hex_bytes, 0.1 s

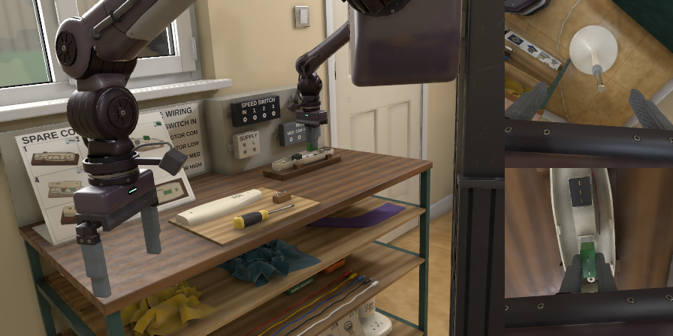R 188 349 1583, -2 100 1, -63 -2 77, 17. L -190 269 554, 0 100 0, -34 0 -94, 110. Base. Camera 1182, -2 26 97, 100 8 0

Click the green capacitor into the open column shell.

8017FC81782A8097E4FEE800800800800800800000800800800
